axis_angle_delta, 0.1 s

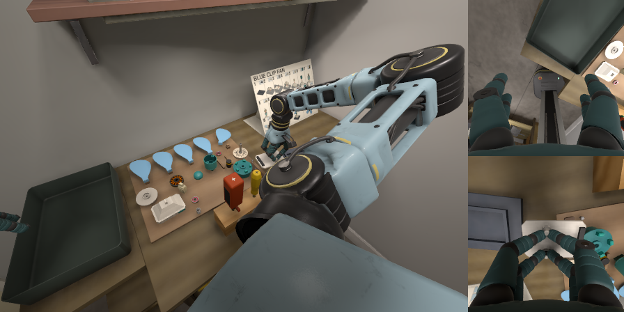R 193 -598 897, 0 1 -100, 62 78 0, 1, tips 18 -7 130, 19 10 131, -19 9 131, -19 -8 130. L 509 47 1081, 0 0 -100, 0 -100 0, 112, tips 19 66 131, 19 -66 131, -19 -66 131, -19 66 131. Base. Head -62 45. Camera 91 -74 1400, 33 -62 -71, -88 -47 0

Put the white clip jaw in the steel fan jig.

right position: -4.4 -5.1 -0.2; rotation: -0.07 0.20 -0.98 2.4; gripper: 0.0; thumb: 0.1 1.2 -0.5; index: 0.0 -1.9 -1.0; middle: 0.0 -1.8 -0.9; ring: 0.0 1.7 -0.9
left position: 0.0 0.0 0.0; rotation: 0.83 -0.56 -0.02 0.1
base: 0.0 0.0 0.0
